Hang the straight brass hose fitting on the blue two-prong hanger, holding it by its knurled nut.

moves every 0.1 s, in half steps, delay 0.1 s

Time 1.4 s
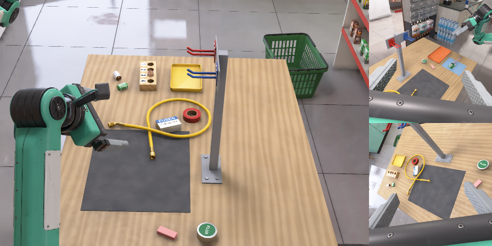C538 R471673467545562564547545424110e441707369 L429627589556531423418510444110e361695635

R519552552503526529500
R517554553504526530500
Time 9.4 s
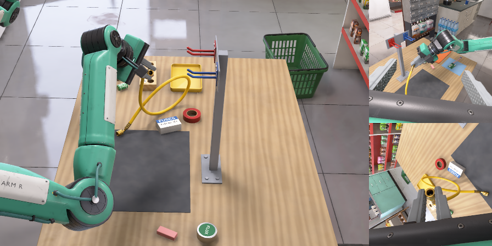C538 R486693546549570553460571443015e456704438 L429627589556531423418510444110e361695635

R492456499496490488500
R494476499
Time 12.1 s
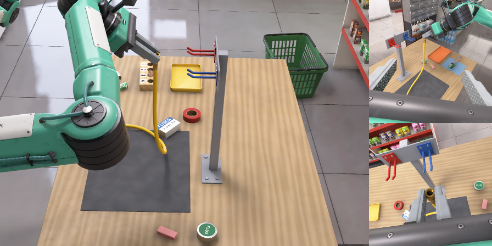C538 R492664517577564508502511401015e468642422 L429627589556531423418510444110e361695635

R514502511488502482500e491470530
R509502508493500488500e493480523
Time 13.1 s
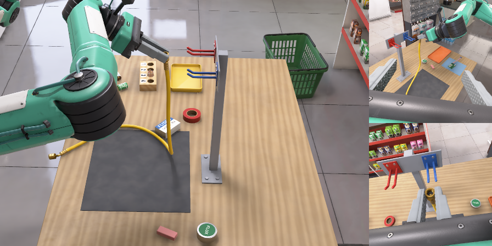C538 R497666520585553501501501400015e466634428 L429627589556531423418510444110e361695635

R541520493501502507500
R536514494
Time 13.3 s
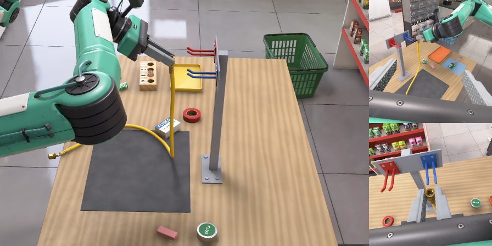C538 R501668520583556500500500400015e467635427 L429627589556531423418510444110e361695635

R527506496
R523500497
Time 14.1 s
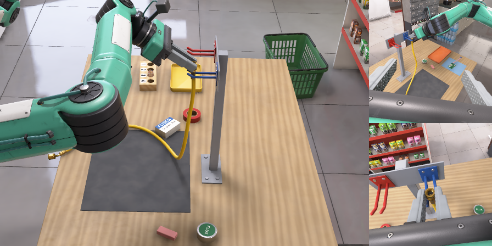C538 R514671519582557500500500400015e467638426 L429627589556531423418510444110e361695635

R522508498
R513508497
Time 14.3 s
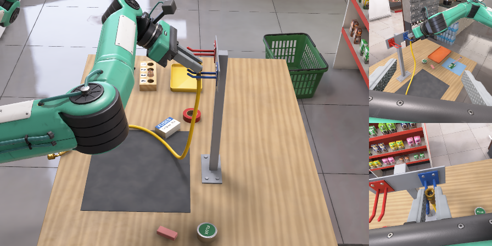C538 R517672519582557500500500400015e467639426 L429627589556531423418510444110e361695635

R506508498
R500504497
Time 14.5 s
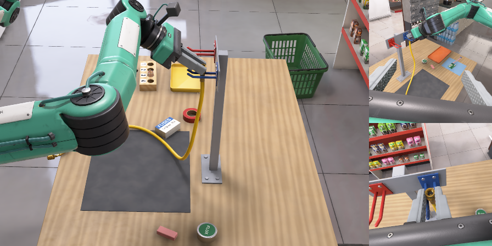C538 R519673519582557500500500400015e468640426 L429627589556531423418510444110e361695635

R497502497
hold
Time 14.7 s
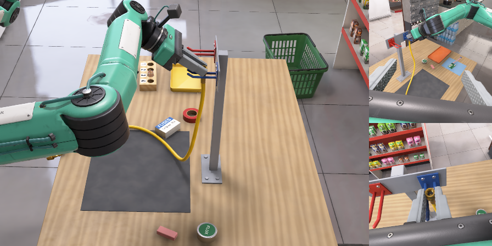C538 R520674519582557500500500400015e468640426 L429627589556531423418510444110e361695635

hold
hold
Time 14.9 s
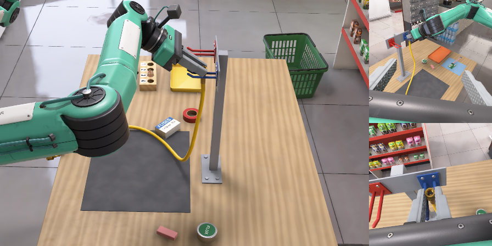C538 R520674519582557500500500400015e468641426 L429627589556531423418510444110e361695635

R497498497
R497500497500500500527
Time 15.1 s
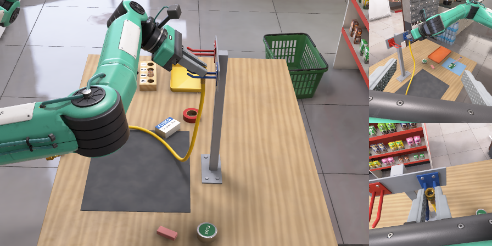C538 R520674519582557500500500400015e468641426 L429627589556531423418510444110e361695635

hold
hold
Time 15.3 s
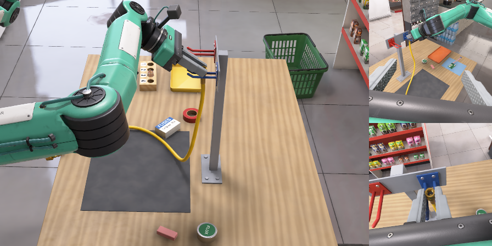C538 R520674519582557500500500400021e468641426 L429627589556531423418510444110e361695635

hold
R496496498
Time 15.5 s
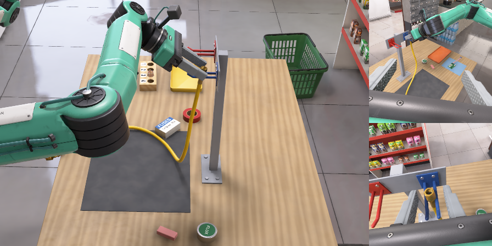C538 R520674519582557500500500400042e468641426 L429627589556531423418510444110e361695635

R489490499
R477480498
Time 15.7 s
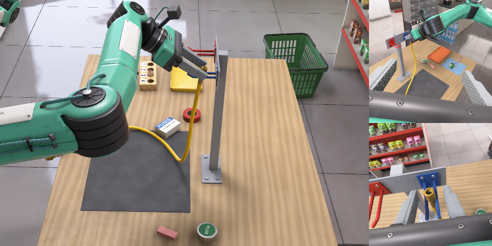C538 R519674519582557500500500400042e468641426 L429627589556531423418510444110e361695635

R458466496
R441456497
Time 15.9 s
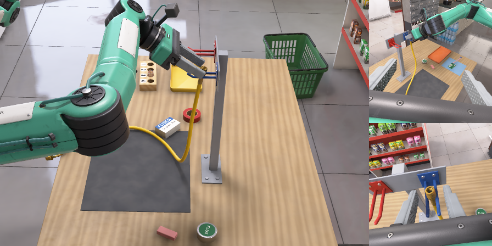C538 R518673519582557500500500400042e468640426 L429627589556531423418510444110e361695635

R425448497
R419444499
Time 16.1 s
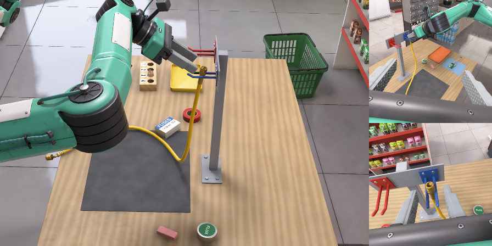C538 R512668519582557500500500400042e467637426 L429627589556531423418510444110e361695635

R425446497e489462509
R435454496e489464509
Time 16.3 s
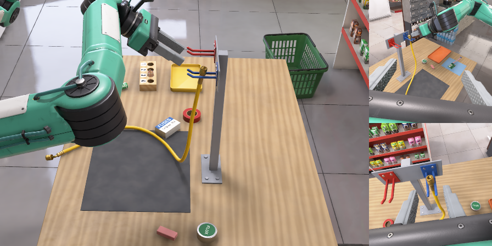C538 R504663519582557500500501400042e466634426 L429627589556531423418510444110e361695635

R453466497e491470508
R469478497e491472508
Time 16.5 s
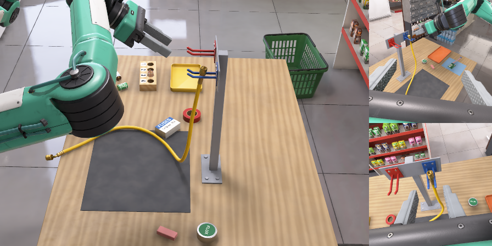C538 R497658519582557500500500400042e465630427 L429627589556531423418510444110e361695636

R485488497
hold
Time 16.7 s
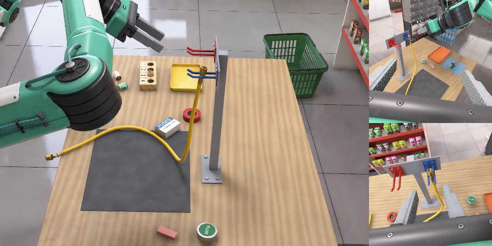C538 R494655519582557500500500400042e464627427 L429627589556531423418510444110e361695635

hold
hold
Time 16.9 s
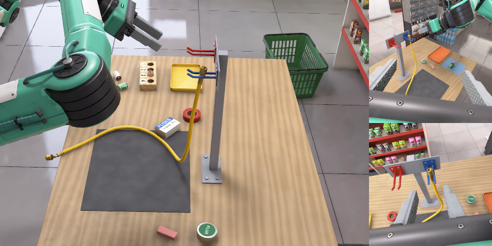C538 R493655519582557500500500400042e464626427 L429627589556531423418510444110e361695635

hold
hold
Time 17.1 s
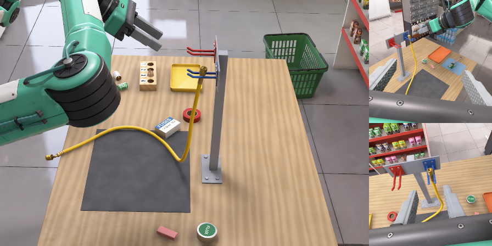C538 R493655519582557500500500400042e464626427 L429627589556531423418510444110e361695635

hold
hold
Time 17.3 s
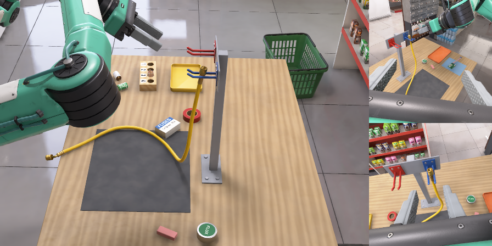C538 R493655519582557500500500400042e464626427 L429627589556531423418510444110e361695635

hold
hold
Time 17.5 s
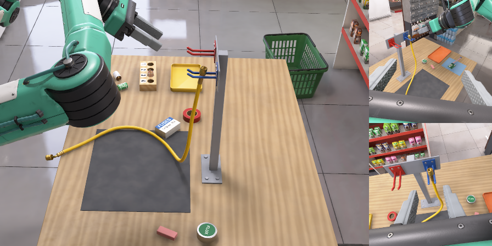C538 R493655519582557500500500400042e464626427 L429627589556531423418510444110e361695635

done
